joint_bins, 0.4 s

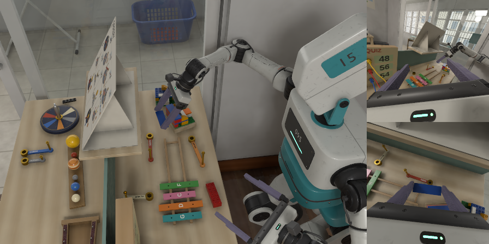R joints 86 65 -72 107 -106 77 35, 568 -316 126, 55 6 -84, 12 -99 1, 95. L joints 4 46 26 138 -79 58 4, 413 179 268, 58 -81 -7, -74 -56 38, 128. Torso joints 205. Base. Camera 650 701 1165, -12 -68 -72, -99 17 0

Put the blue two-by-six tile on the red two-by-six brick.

137 97 120 162 113 153 192 169 129 128 128 128 128 128 129 255 127 128 128 128
